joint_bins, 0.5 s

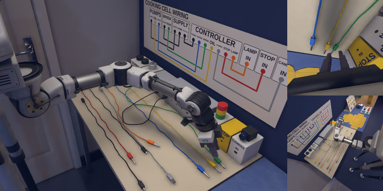R joints -11 87 87 88 -73 -73 -26, 778 -373 62, 29 -27 -92, 79 61 7, 24. Torso joints 572. Base. Camera 237 -749 715, 43 71 -56, 86 -52 0

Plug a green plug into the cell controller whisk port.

125 126 120 114 100 127 223 55 128 128 128 128
